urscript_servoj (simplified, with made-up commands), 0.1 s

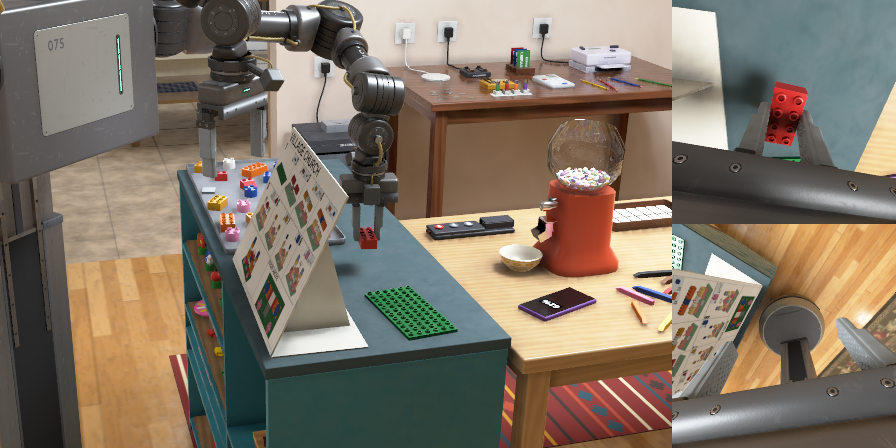R joints 141 -1 -131 108 -36 38 -161, 456 -38 363, 0 0 -100, 0 -100 0, 110. L joints 81 64 -104 107 -70 -10 79, 423 446 74, -1 0 -100, 79 62 -1, 30. Torso joints 776. Base. Camera 1295 -1184 803, -47 81 -36, 86 51 2
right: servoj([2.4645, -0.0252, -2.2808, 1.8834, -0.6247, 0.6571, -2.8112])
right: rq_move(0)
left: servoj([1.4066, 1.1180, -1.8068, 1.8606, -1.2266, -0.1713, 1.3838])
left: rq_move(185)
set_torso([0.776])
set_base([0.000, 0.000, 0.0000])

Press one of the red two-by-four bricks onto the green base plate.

right: servoj([2.4647, -0.0246, -2.2806, 1.8834, -0.6246, 0.6580, -2.8114])
left: servoj([1.4106, 0.9658, -1.7779, 1.7322, -1.2464, -0.1432, 1.5107])
left: rq_move(254)
set_base([0.000, 0.000, 0.0004])
